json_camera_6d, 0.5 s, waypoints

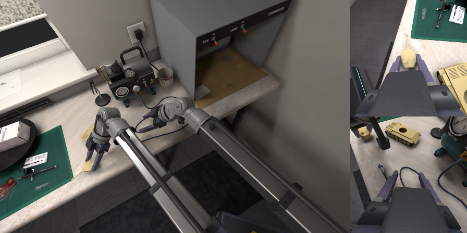R -137 31 703, -70 28 66, 13 -85 50, 58. L -338 190 642, -46 80 38, -68 -60 43, 40. Camera 646, -8 -51 -85
{"right": {"position": [-0.137, 0.031, 0.703], "rotation": [-0.702, -0.436, -0.563, 0.126, -0.854, 0.504], "gripper": 0.058}, "left": {"position": [-0.338, 0.190, 0.642], "rotation": [-0.569, 0.063, -0.820, -0.680, -0.597, 0.426], "gripper": 0.040}}

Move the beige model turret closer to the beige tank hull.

{"right": {"position": [-0.137, 0.031, 0.703], "rotation": [-0.702, -0.437, -0.563, 0.127, -0.854, 0.505], "gripper": 0.058}, "left": {"position": [-0.338, 0.186, 0.635], "rotation": [-0.544, 0.018, -0.839, -0.680, -0.595, 0.428], "gripper": 0.033}}
